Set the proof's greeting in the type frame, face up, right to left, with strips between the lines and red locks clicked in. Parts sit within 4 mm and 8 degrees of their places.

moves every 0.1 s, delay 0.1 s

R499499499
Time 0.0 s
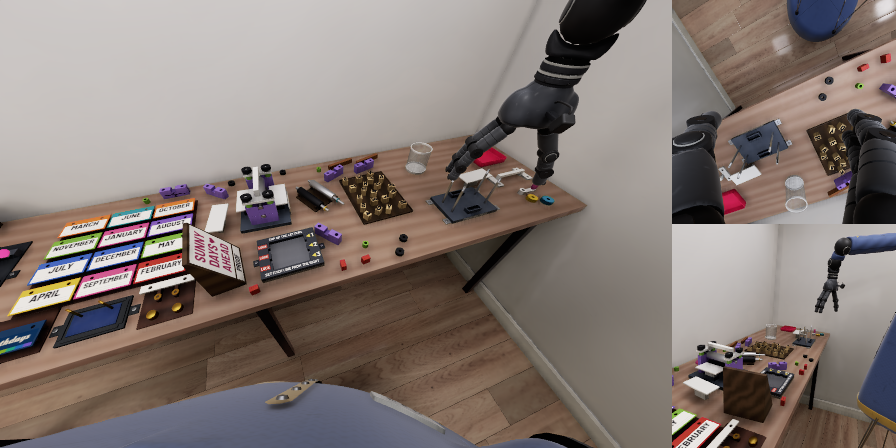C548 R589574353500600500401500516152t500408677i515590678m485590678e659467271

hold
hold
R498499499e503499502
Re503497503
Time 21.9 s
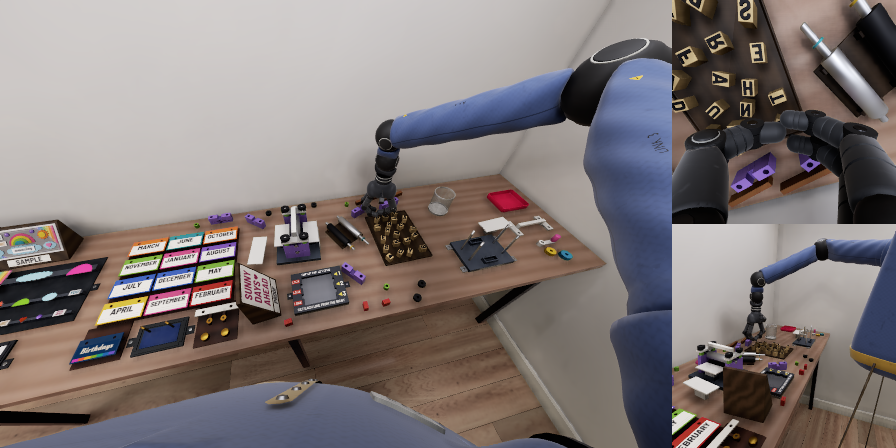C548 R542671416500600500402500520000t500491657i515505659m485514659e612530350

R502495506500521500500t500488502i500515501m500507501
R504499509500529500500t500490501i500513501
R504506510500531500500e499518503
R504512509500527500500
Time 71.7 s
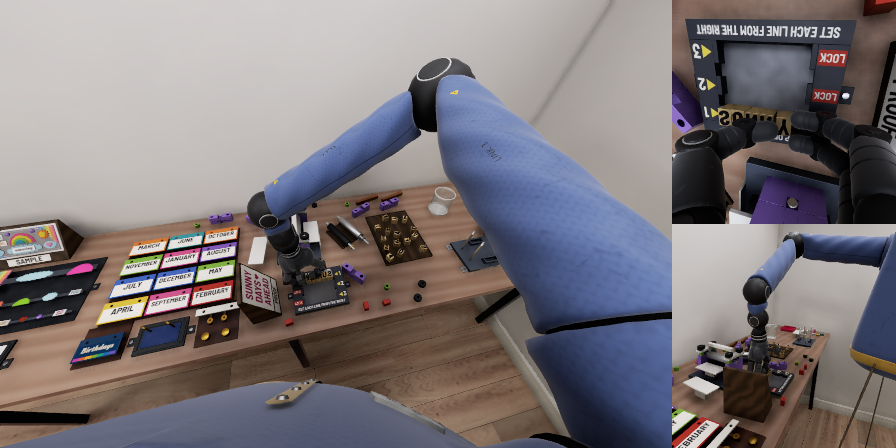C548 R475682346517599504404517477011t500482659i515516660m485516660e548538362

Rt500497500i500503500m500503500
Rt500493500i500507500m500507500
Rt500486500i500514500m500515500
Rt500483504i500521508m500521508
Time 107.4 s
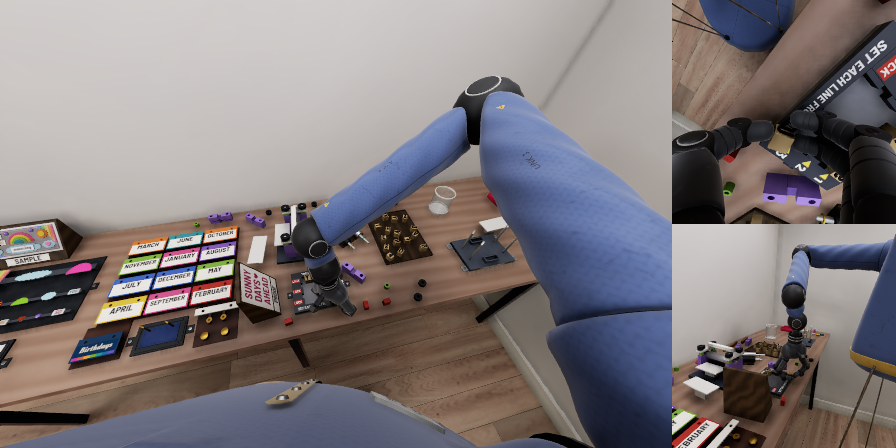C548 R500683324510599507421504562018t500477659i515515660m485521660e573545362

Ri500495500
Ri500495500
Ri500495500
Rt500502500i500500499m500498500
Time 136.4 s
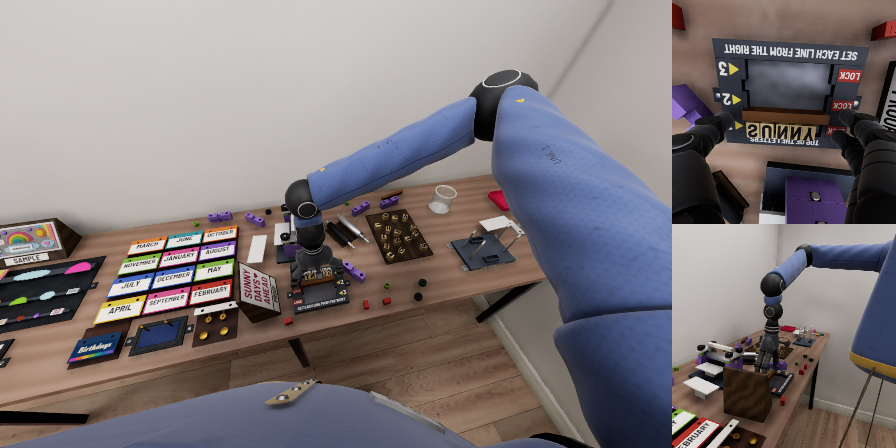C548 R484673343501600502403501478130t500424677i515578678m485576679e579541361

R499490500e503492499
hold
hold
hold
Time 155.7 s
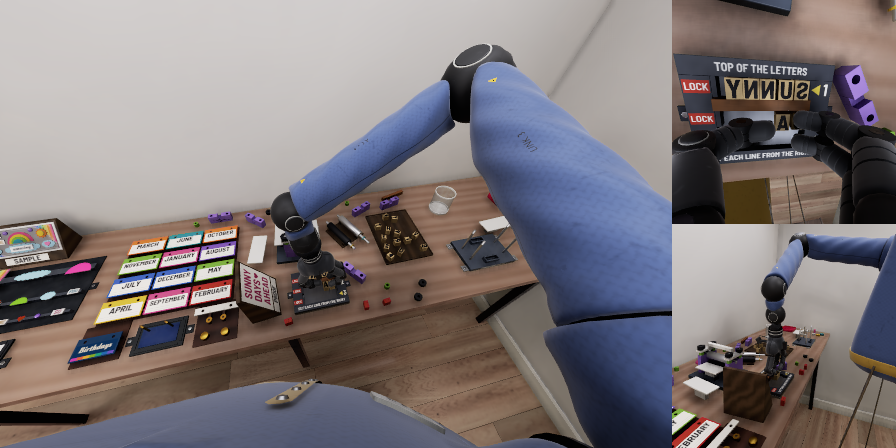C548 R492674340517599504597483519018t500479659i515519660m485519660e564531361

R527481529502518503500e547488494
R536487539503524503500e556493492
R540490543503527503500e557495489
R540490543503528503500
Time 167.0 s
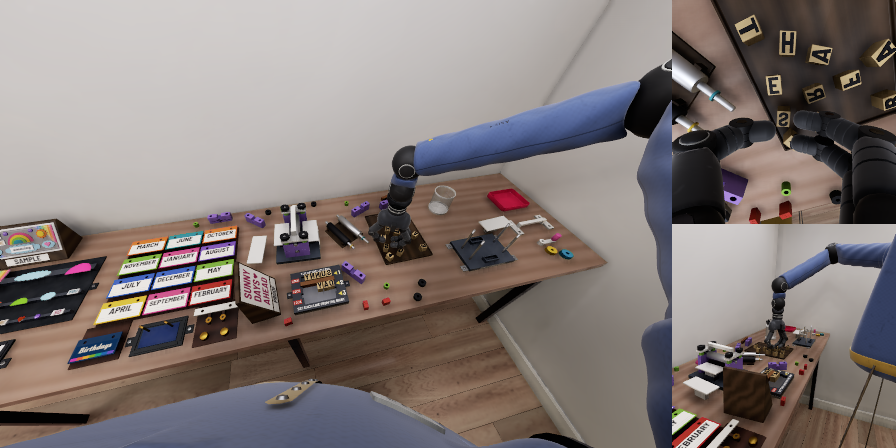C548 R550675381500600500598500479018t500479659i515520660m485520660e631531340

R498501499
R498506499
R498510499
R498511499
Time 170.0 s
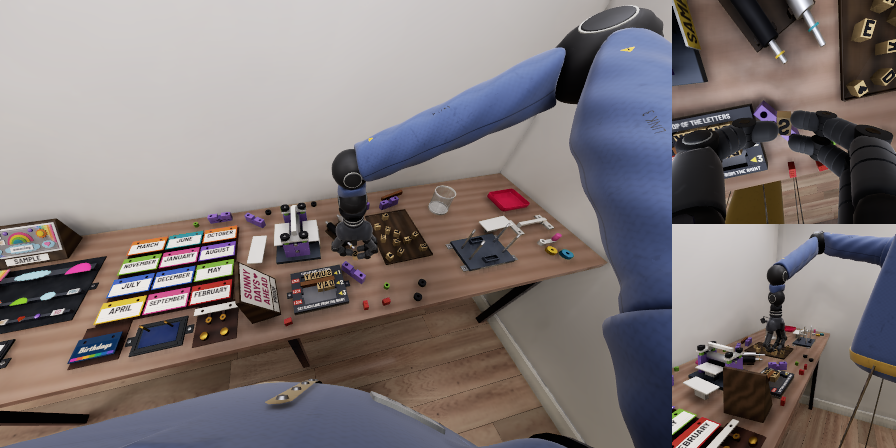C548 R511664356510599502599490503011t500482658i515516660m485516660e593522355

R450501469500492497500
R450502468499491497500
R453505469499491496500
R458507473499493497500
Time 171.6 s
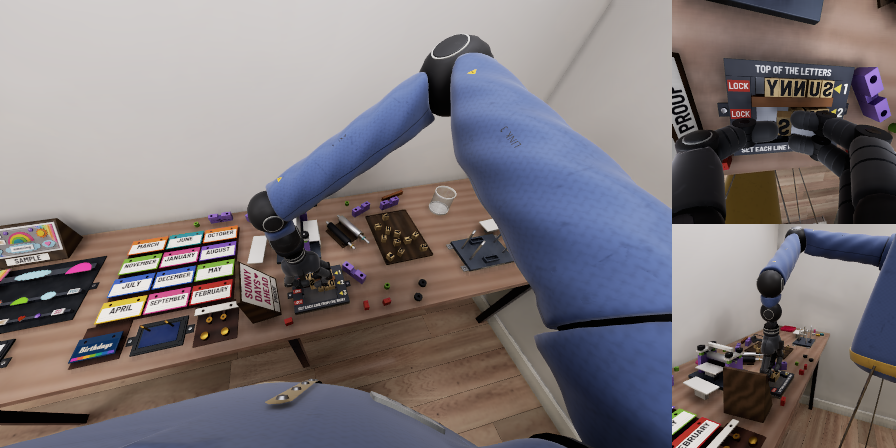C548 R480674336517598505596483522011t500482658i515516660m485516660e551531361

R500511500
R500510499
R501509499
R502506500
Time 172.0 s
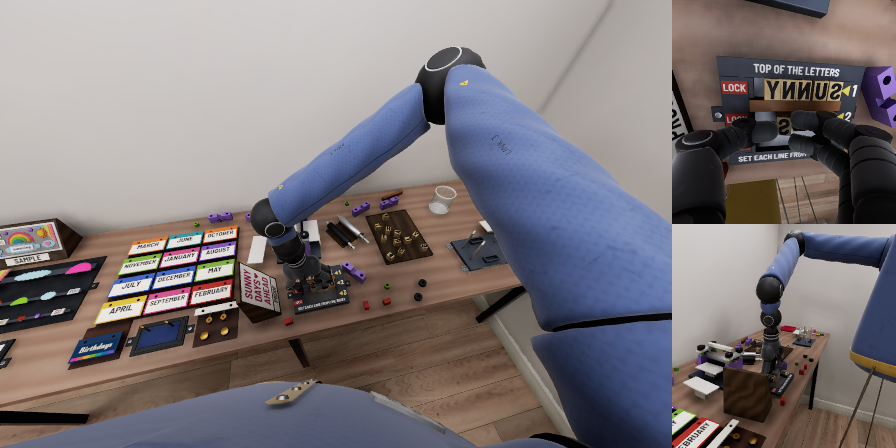C548 R481679336517598505596482522011t500482658i515516660m485516660e551535362

R502503500
hold
hold
R500499499
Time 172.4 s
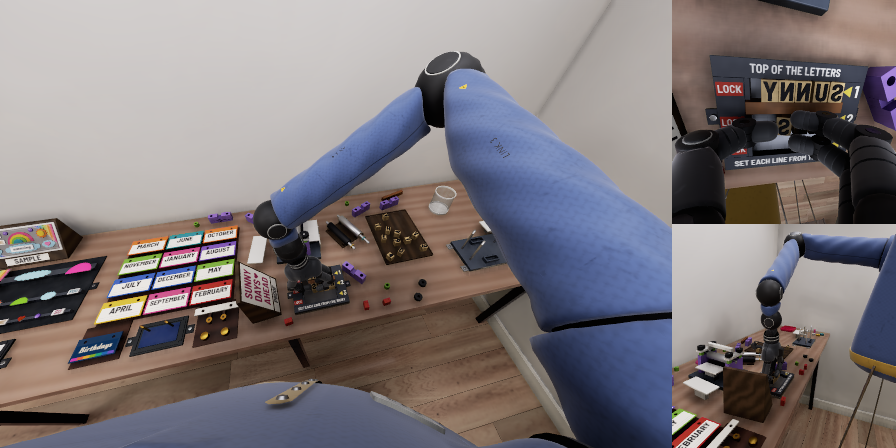C548 R482680337517598505596483522011t500482658i515516660m485516660e551536362

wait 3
Rt500502499i500499499m500498499
Rt500499500i500499500m500499500
Rt500498500i500502500m500502500
Rt500497500i500503500m500503500
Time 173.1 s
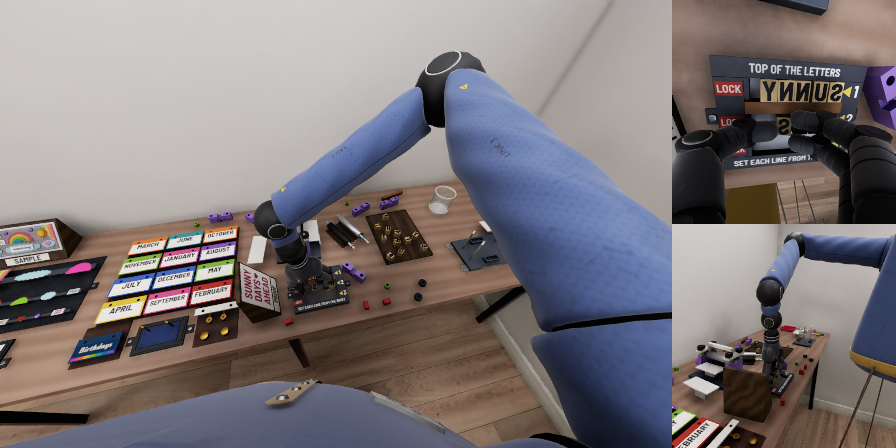C548 R482680337517598505596483522012t500481658i515516660m485516660e551536362

Rm500504500
Ri500502500
hold
hold
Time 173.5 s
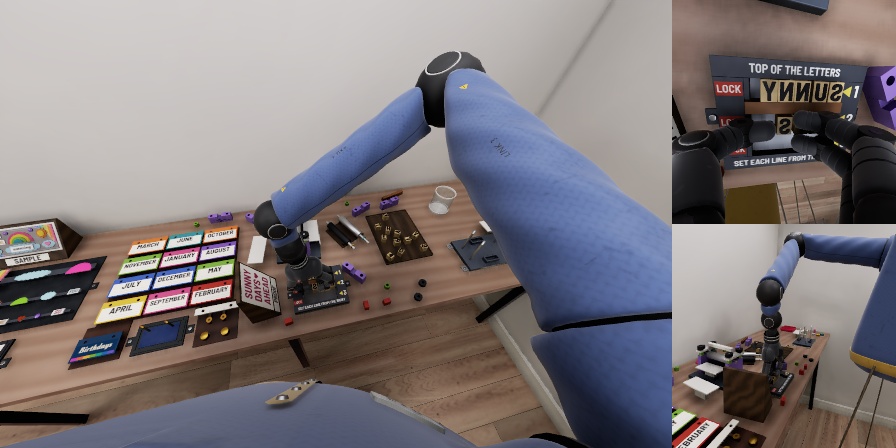C548 R482680337517598505596483522018t500479658i515519660m485520660e551536362

R499495499
R499488499e503489499
R507482503500498501500
R521480509500496501500
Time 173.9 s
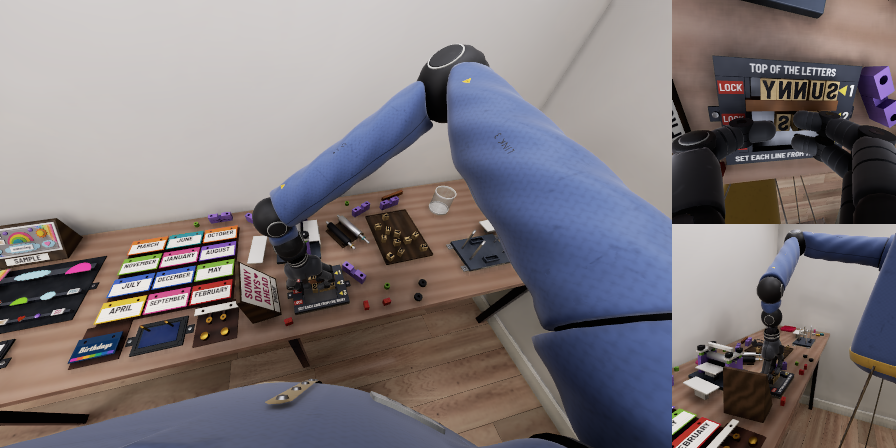C548 R483675337516599505596483523018t500479658i515519660m485520660e554531361

R536483516498493502500
R549490523497491503500
R557495527497490503500
R558498526498490504500e573490485
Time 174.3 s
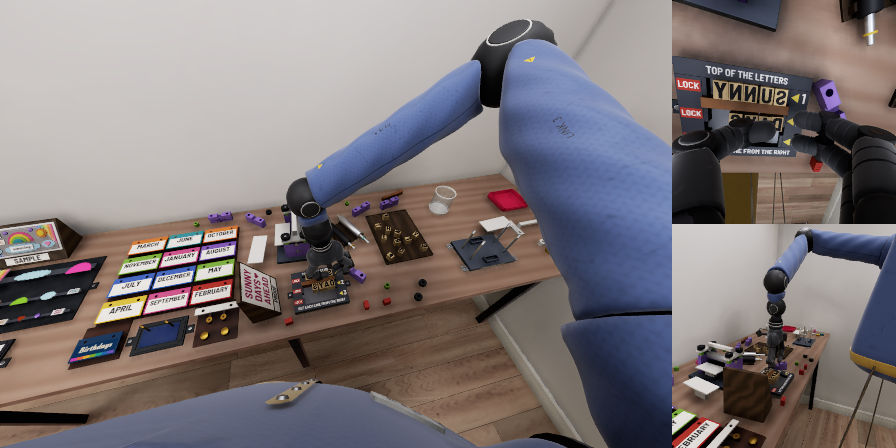C548 R503671347512599503593488536018t500479658i515519660m485520660e580525359

R557498526498489504500e572490481
R555498525498489503500
R555500525498490503500
R556502526498490503500
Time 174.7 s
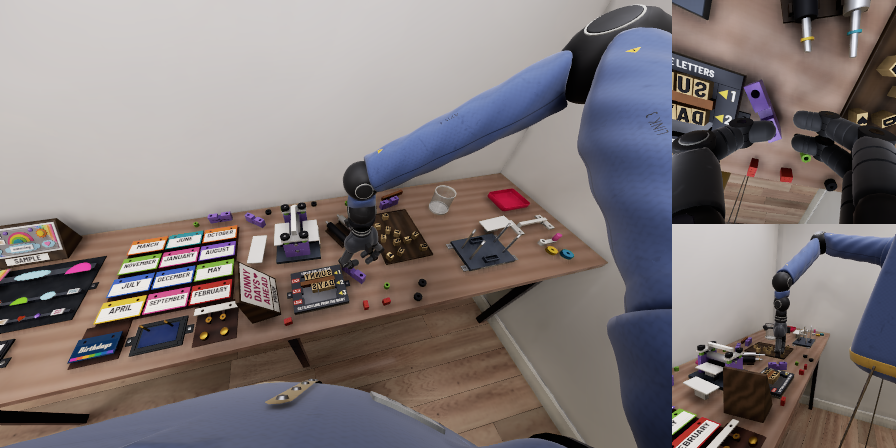C548 R527671359505600502586495551018t500479658i515519660m485520660e610521349

R554504526499490503500e560513474
R547504522499491503500e554520475
R537506516499493502500e540517480
R522507510500496501500e520509489
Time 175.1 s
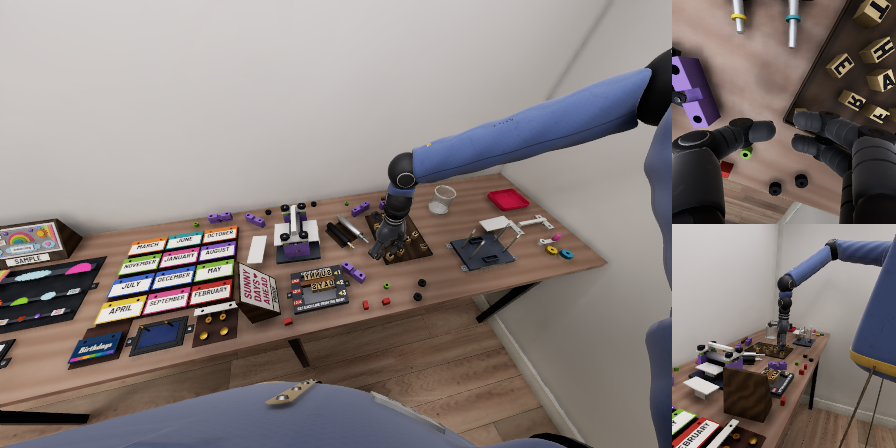C548 R548674369500600500578500562018t500479658i515519660m485520660e632527339

R509504505501498500500e507505496
hold
R499499500
hold
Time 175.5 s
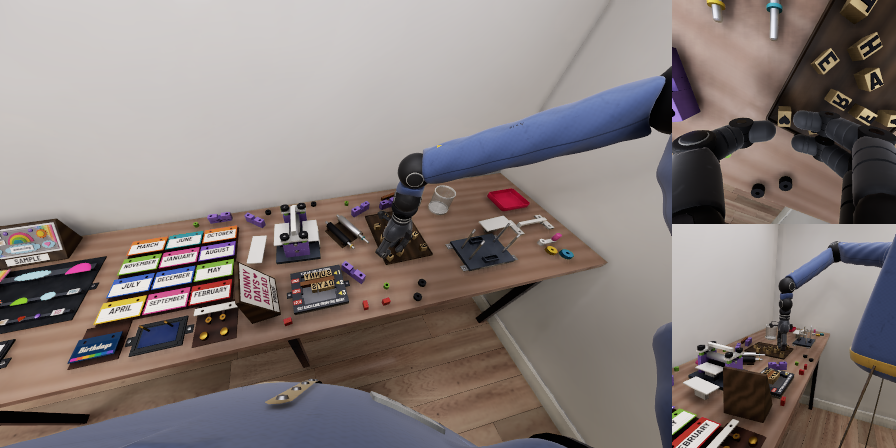C548 R551675371500600500577500563018t500479658i515519660m485520660e635528338

hold
R499504498
R499508498
R499511499500499500500
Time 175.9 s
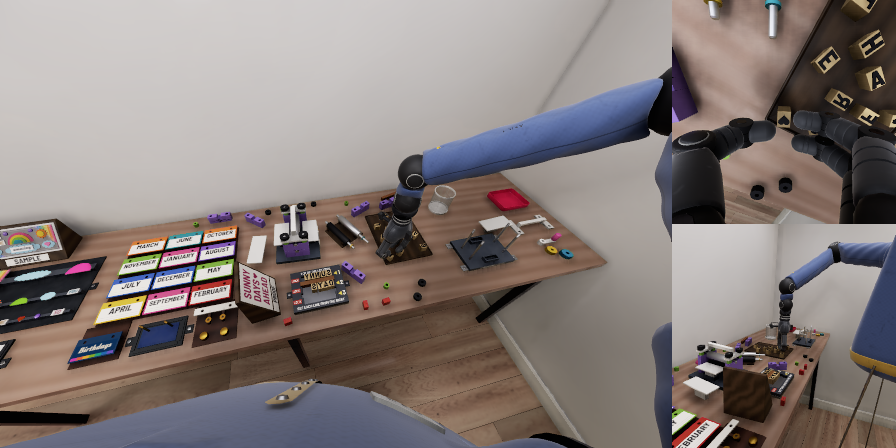C548 R551677371500600500577500563018t500479658i515519660m485520660e634529338

R499511499
R499508499
R499505499
hold
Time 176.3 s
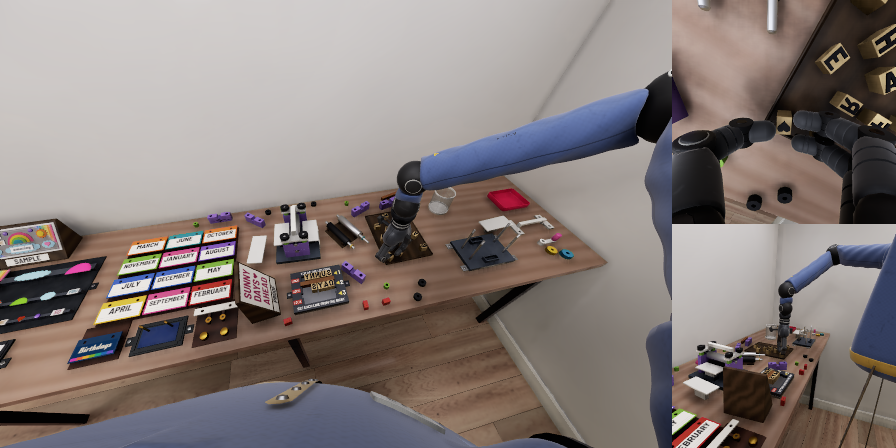C548 R551681370500600500577500564018t500479658i515519660m485520660e634532339

hold
hold
Rt500506500i500495500m500495499
hold
Ri500495500m500495500
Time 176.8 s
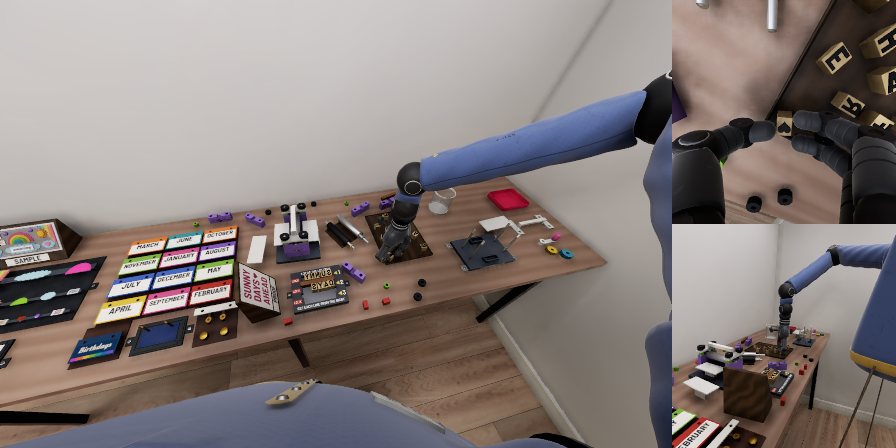C548 R551682370500600500577500564013t500482658i515517660m485518660e634532339

Rt500499500i500499500m500499500
R499500499t500501499i500498499m500499499
Rt500502498i500498498m500498498
R499495499t500503498i500498499m500498499
R499488499
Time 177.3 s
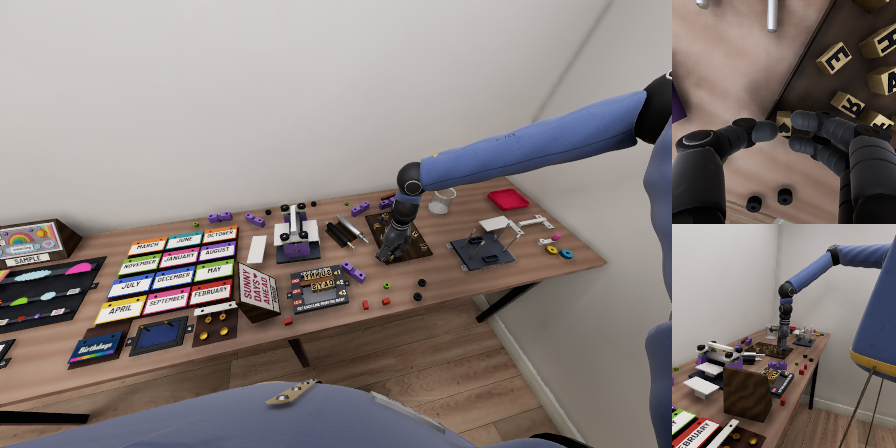C548 R552681370500600500577500564012t500482658i515516660m485516660e634532339

R498478499500501499500i500497499
R496469499500503499500
R490469496500511499500
R481477491500523499500e493491503
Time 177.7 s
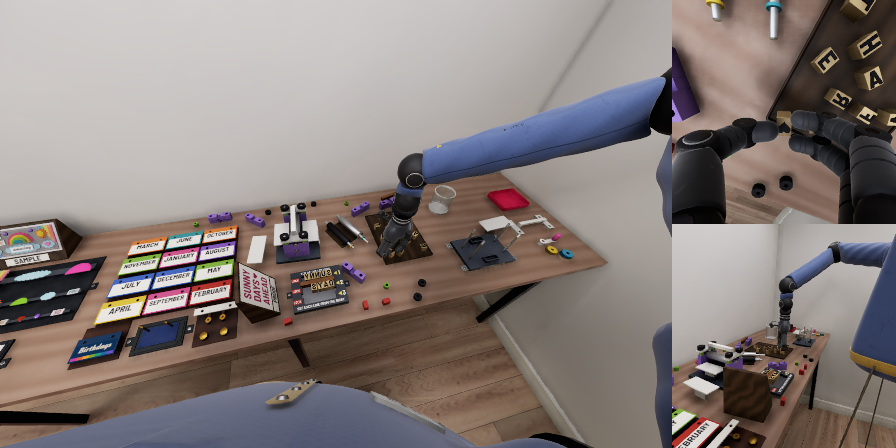C548 R551671370500600501580499560011t500482658i515516660m485517660e634525337

R474486489500532499500e485498509
R472493488501535498500
R472496487501535498500
R472496487501536499500
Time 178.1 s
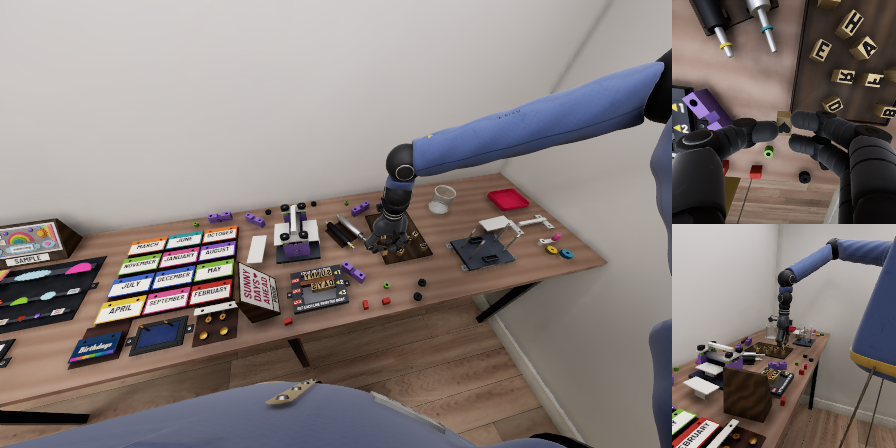C548 R540666365503600501599497517011t500482658i515516660m485517660e627526342

R472496487502536499500e479509513
R472497487502535499500e477506513
R472497487502536499500
R472497488502536499500
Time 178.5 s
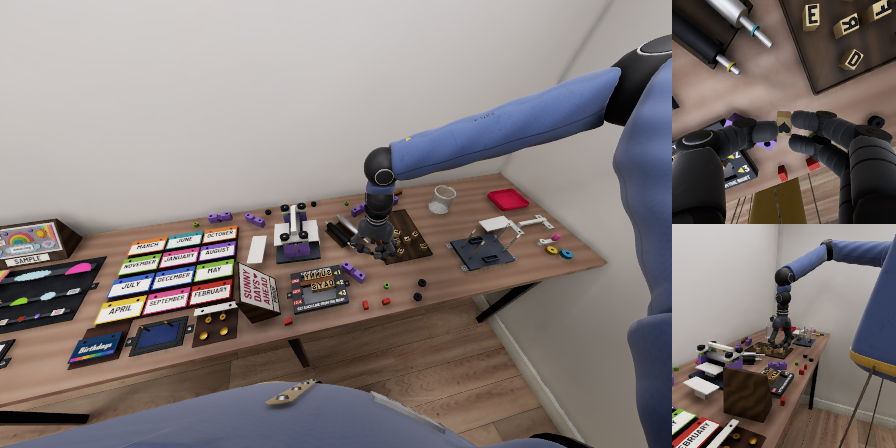C548 R529665360505600501593496463011t500482658i515516660m485517660e617529348

R473498488502536498500
R472499487503536498500
R472499487504535499500e469495511
R472498488504535499500e465484510
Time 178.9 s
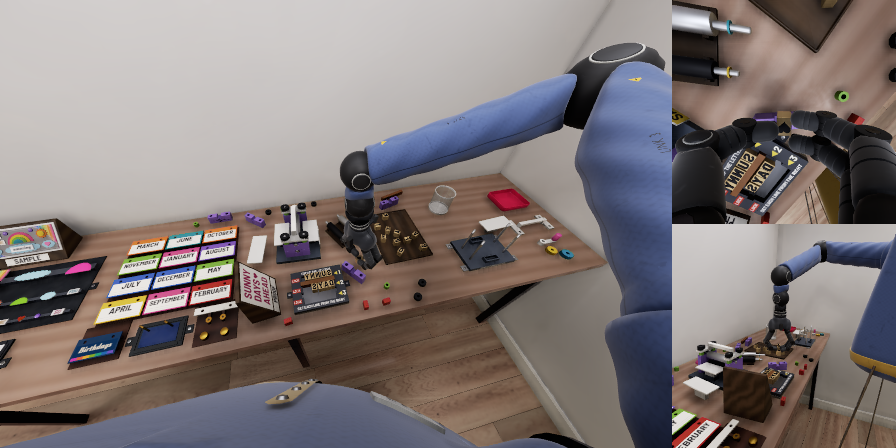C548 R517664354508600502559497420011t500482658i515516660m485517660e604530353

R472498487503536499500e467496510
R472500487503535499500e471505510
R473500488504535499500e465492508
R473500488505535499500e465491507
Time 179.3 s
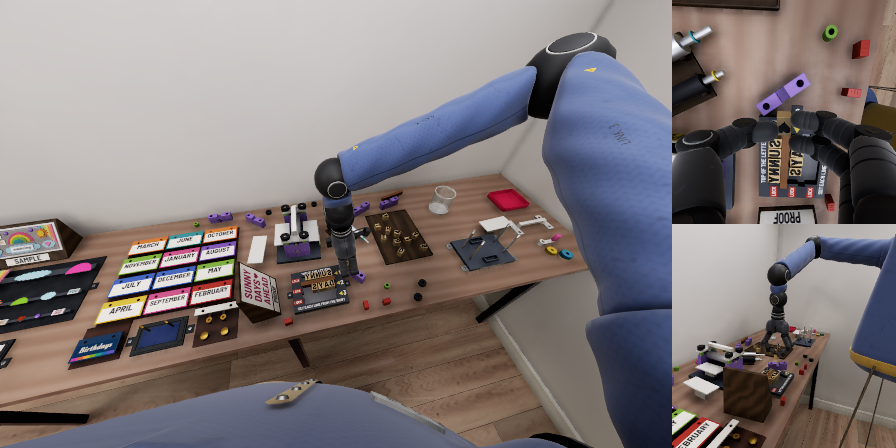C548 R505665349510599502509501400011t500482658i515516660m485517660e588528358

R472500487505535500500e470503506
R472501487505535500500e467499505
R473501488505535500500e462492503
R472501488505535500500e466499503
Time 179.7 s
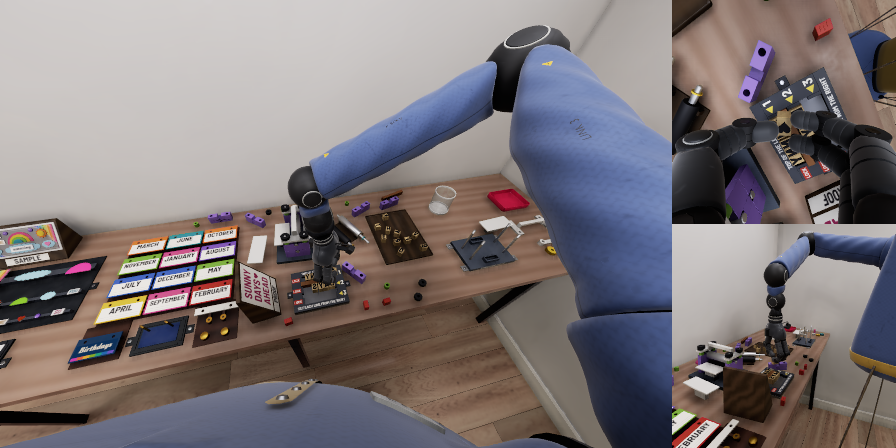C548 R494665344513599503456509410011t500482658i515516660m485517660e571525360

R472502487505536500500e468506503
R473502487505536500500e462495500
R474504487505534500500e462496499
R475506488505532499500
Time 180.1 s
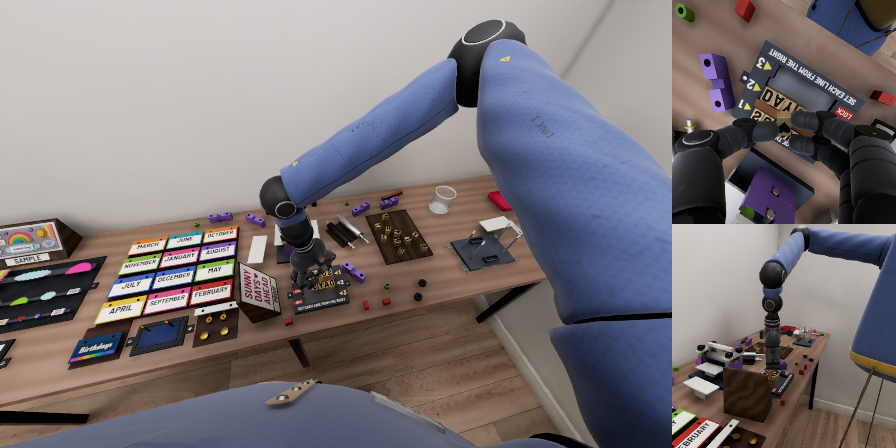C548 R482667338515599504416515447011t500482658i515516660m485517660e555524360

R480509491504525500500
R489512495503514500500
R496510497502506500500
R499504498
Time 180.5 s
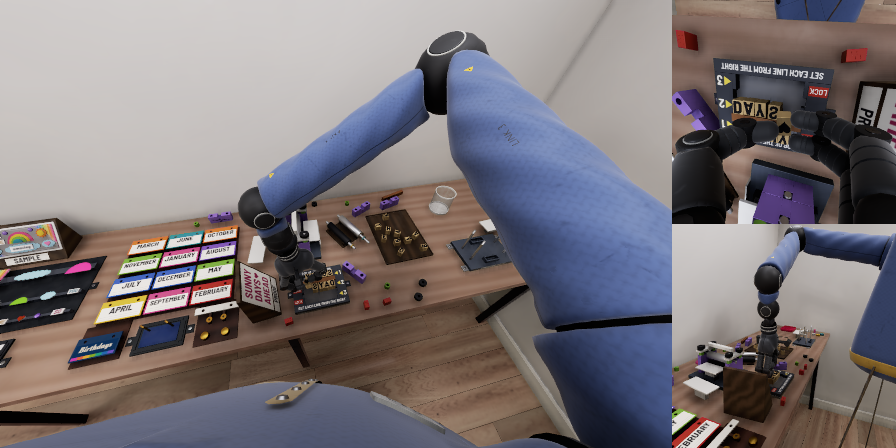C548 R476672335517598504404517477011t500482658i515516660m485517660e548531361

hold
hold
hold
R499503499504501501500
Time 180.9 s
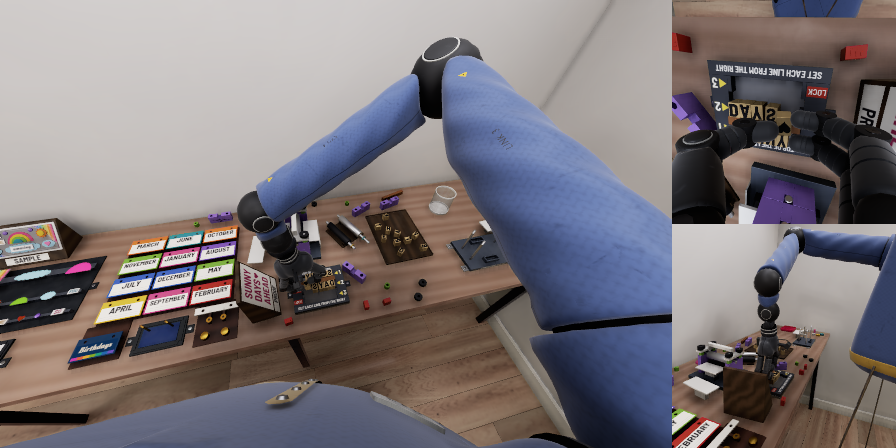C548 R476672335517598504404517477011t500482658i515516660m485517660e548531361

R499507500508502502500
R499510499506501501500
R499512499
R501512500
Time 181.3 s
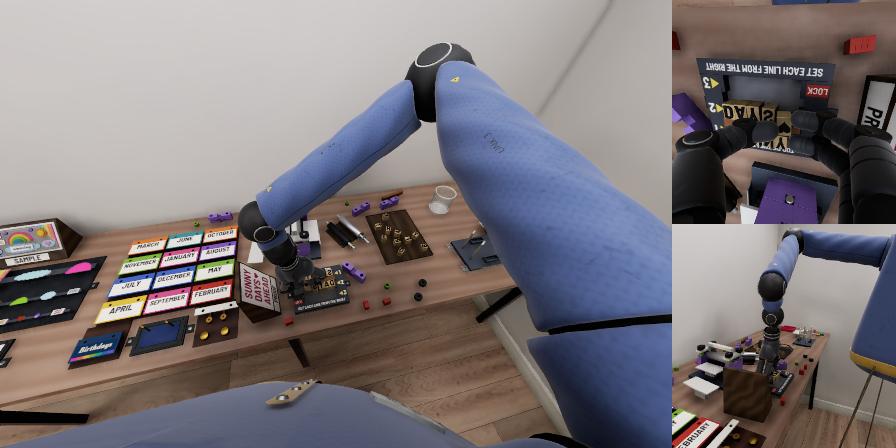C548 R475676336515598511404517480011t500482658i515516660m485517660e545534361

R502510500
R503506500e501503500
R503502500
R501500499
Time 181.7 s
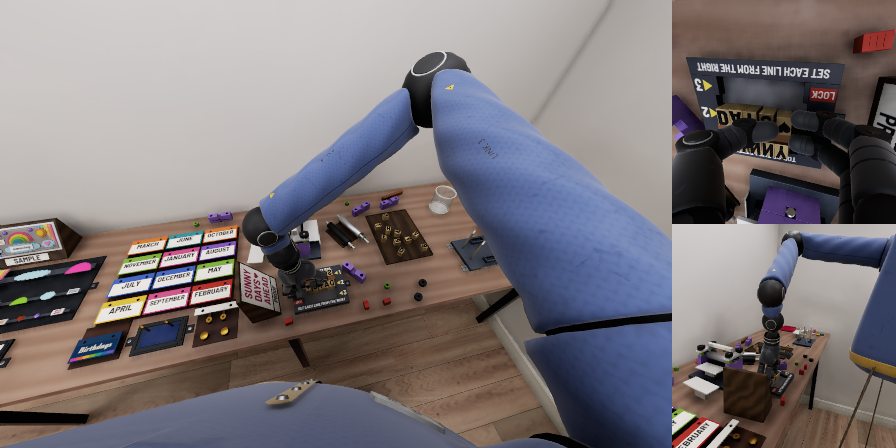C548 R477679336515598511404517480011t500482658i515516660m485516660e545535361

hold
hold
Rt500502499
Rt500501500i500499500m500499500
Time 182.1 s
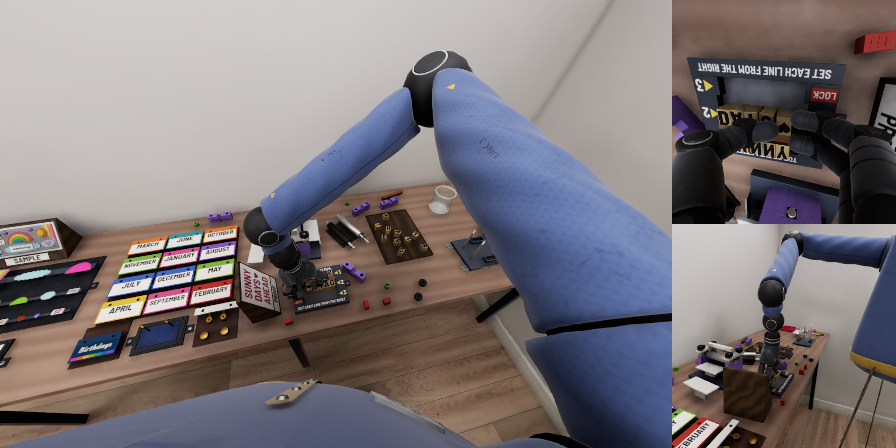C548 R477680336515598511404517480011t500482658i515516660m485516660e546535361

Rt500499500i500501500m500501500
Rt500498500i500503500m500503500
Rt500497500
hold
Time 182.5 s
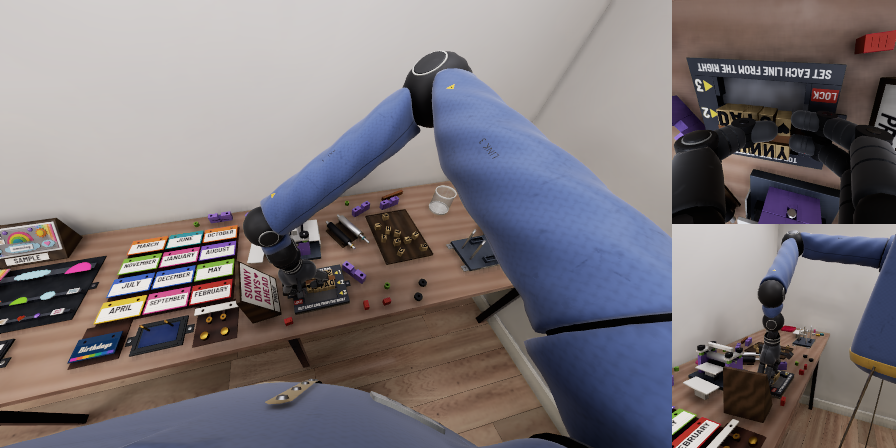C548 R477680336515598511404517480015t500480658i515518660m485518660e546535361

hold
Rt500499500i500501500m500501500
hold
R500495500500501501500
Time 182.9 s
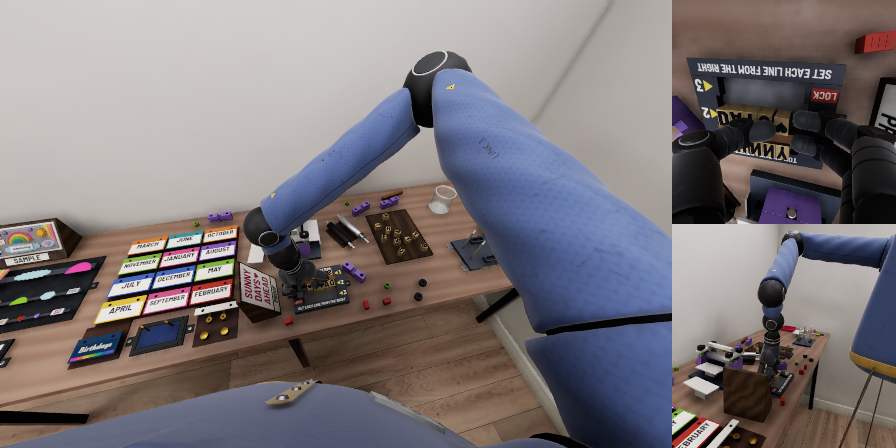C548 R477680336515598511404517480018t500479658i515519660m485519660e546535361

R500489500499501502500
R500482500497500504500
R500479499497500505500
R501481499497500504500
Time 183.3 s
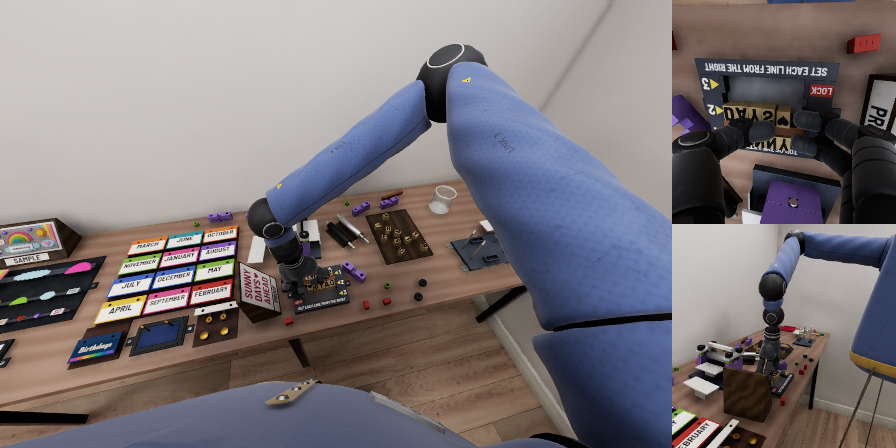C548 R477673336510599508403512480018t500479658i515520660m485520660e554532361

R499486499498500503500
R499493500499500501500
hold
hold
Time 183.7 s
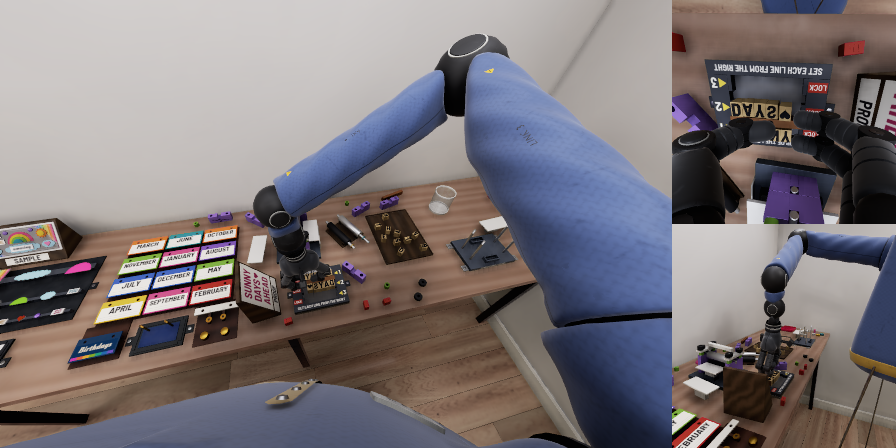C548 R477670336508600506402509480018t500479658i515520660m485520660e558530361

hold
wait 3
R499500498
hold
hold
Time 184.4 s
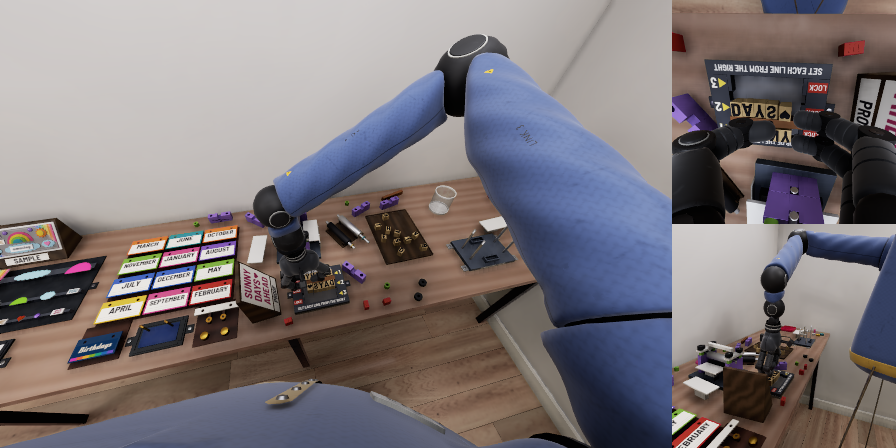C548 R477670336508600506402509480018t500479658i515520660m485520660e558530361

hold
R505497504t500492500i500508500m500508500
R513496510500499501500t500484502i500517503m500517503
R524494518499498501500t500483508i500524515m500523515e533491497
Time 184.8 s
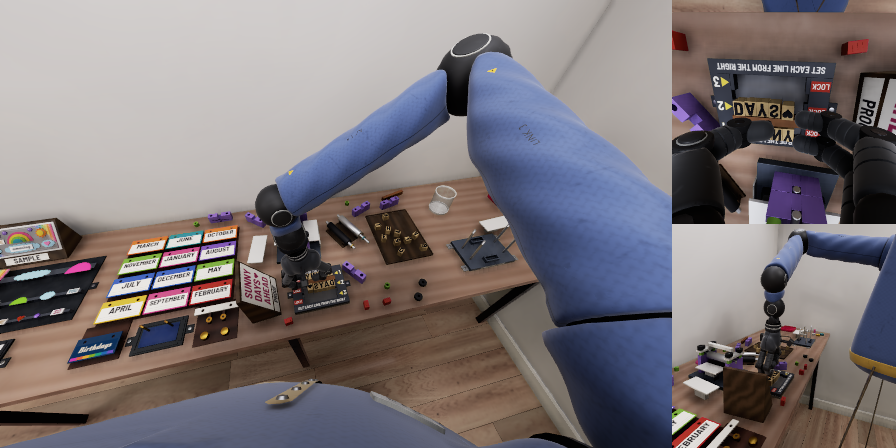C548 R480669338507600506403508479033t500471659i515527661m485527661e563530361

R533491525499498500500t500474518i500522516m500522516
R541489532500497501500t500475515i500524512m500524512
R545488536500497501500t500473508i500524505m500524505
R545489540499497501500t500475501i500521501m500522501e554487487
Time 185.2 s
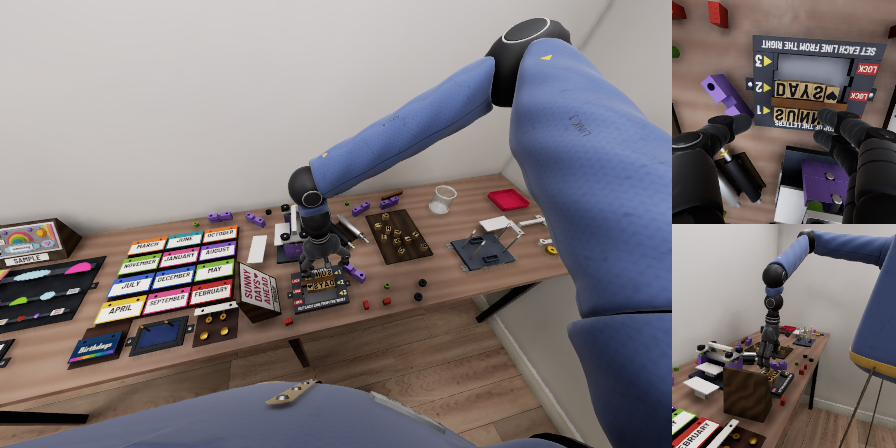C548 R497665352506600505403507475096t500440677i515558678m485558678e584524358

R542491542499497501500t500483499i500518500m500518500
R539492545500497500500
R536494547500497500500t500497500e533496489
R533496549500497500500e526497491
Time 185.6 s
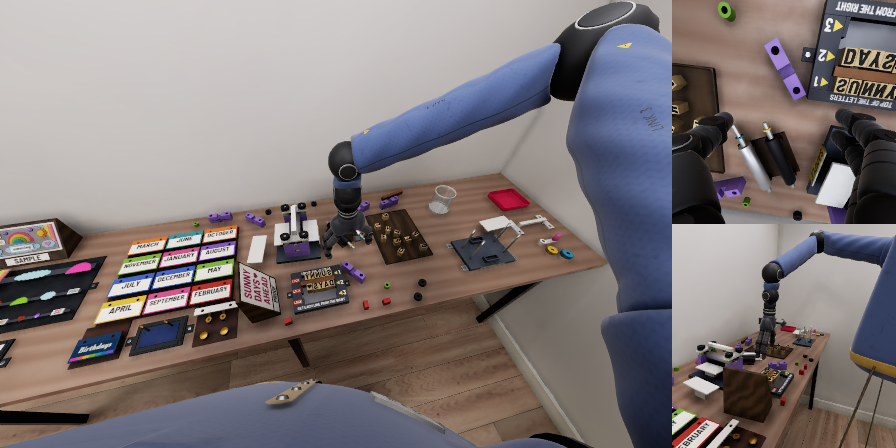C548 R515662373504600504405505470130t500423677i515576678m485575678e602520352

R530497551500497500500e520499493
R529497553501497501500e513501495
R528498553501497501500e509503497
R527498552501497500500e506505499
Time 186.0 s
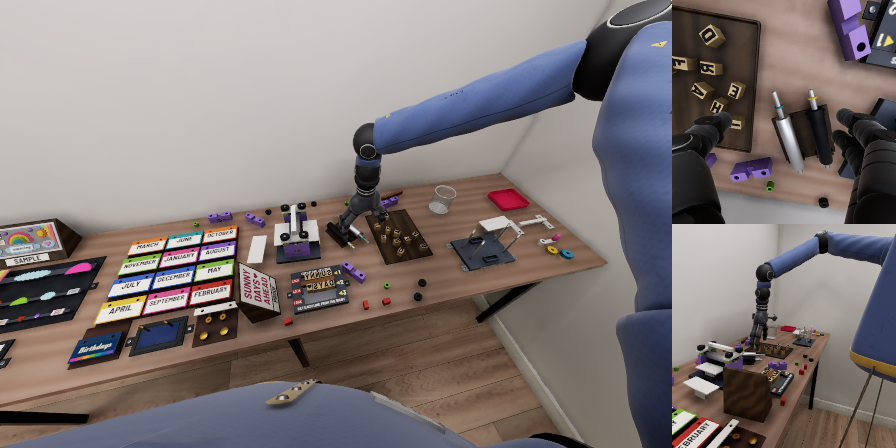C548 R528662397502600503406503465131t500422677i515576678m485576678e608520350

R528499553501498500500e502507501
R527499552501498500500e499507502
R527499550501497501500e495508504
R526500547500497501500e492509505
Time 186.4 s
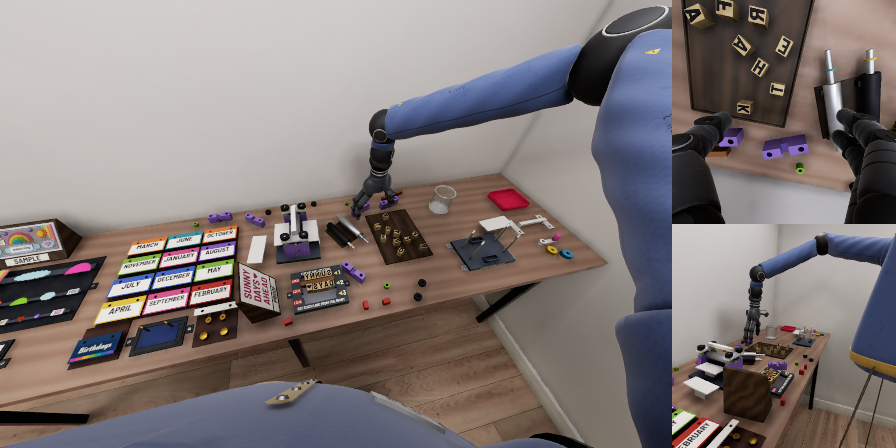C548 R541662420501600503408502461131t500422677i515576678m485576678e608522350

R526501545501498500500e492514506
R525502542501498500500e497525506
R526503539501498500500e494525507
R526504537501498500500
